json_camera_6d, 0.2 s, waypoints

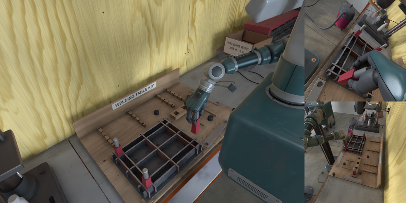R 193 80 816, 6 78 62, -76 44 -48, 19, tips 15 29 124, 24 63 125, 6 63 125, -10 42 56, -22 42 51. Base. Camera 749, -6 -78 -62
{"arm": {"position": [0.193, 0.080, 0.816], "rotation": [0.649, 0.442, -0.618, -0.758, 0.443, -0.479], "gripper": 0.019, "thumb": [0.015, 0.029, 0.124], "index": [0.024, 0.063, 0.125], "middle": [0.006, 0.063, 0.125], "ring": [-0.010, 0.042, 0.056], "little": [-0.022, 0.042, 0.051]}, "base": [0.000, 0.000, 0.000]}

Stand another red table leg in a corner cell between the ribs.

{"arm": {"position": [0.188, 0.107, 0.792], "rotation": [0.653, 0.438, -0.618, -0.755, 0.438, -0.488], "gripper": 0.005, "thumb": [0.018, 0.054, 0.114], "index": [0.022, 0.048, 0.120], "middle": [0.006, 0.050, 0.119], "ring": [-0.010, 0.042, 0.056], "little": [-0.022, 0.042, 0.051]}, "base": [0.000, 0.000, 0.000]}
